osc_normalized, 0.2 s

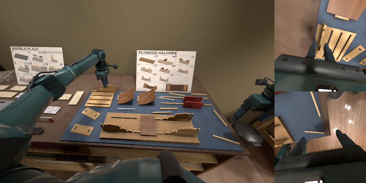R 470 -378 1012, -1 -1 -100, 21 -98 1, 96. L 598 374 953, 0 1 -100, -98 -19 0, 24. Base. Head 15 41. Camera 110 21 1383, 73 19 -66, 25 -97 0

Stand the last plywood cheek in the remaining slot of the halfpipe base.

[0.000, 0.000, 0.000, 0.000, 0.000, 0.000, -0.75, 0.002, -0.005, -0.097, 0.000, 0.000, 0.000, 0.56, 0.000, 0.000, 0.000, 0.000, 0.000]
